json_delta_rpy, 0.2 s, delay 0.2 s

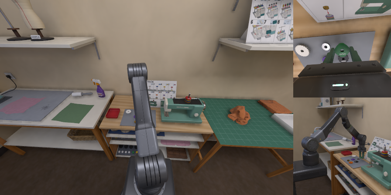R 640 83 62, -1 0 -100, 1 -100 0, 49. Base. Camera -81 7 776, 79 5 -62, 7 -100 0

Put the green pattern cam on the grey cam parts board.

{"arm": {"position": {"x": -0.3, "y": 0.4, "z": -9.0}, "grip": 0.40}}
